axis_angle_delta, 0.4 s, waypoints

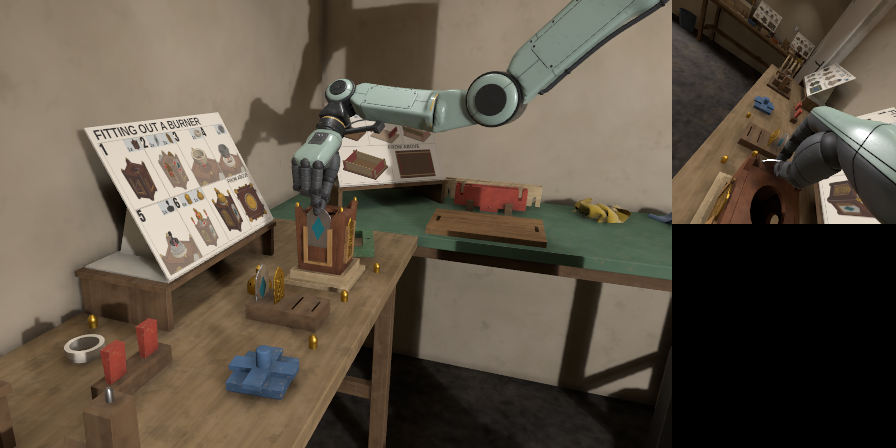R 683 -62 184, 2 9 -100, 28 96 9, 0, tips 19 48 148, 22 65 150, 8 54 75, -13 52 68. Base. Camera 442 909 455, 19 -94 -30, -98 -21 2

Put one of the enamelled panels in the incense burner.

position: 0.1 0.0 -0.6; rotation: -0.74 -0.63 -0.26 0.2; thumb: 0.0 0.3 -0.1; index: 0.0 -0.4 -0.1; middle: 0.0 0.0 0.1; ring: 0.0 0.0 0.0
base: 0.0 0.0 0.0
